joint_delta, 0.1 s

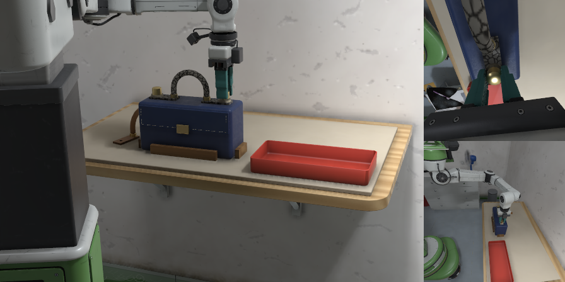R joints -4 81 92 97 -81 -89 20, 652 -339 176, 0 0 -100, 92 -39 0, 25. Torso joints 432. Base. Camera -962 -239 595, 95 -4 -32, -5 -100 -3

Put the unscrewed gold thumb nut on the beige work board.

R500500500500500500499475 B500500500
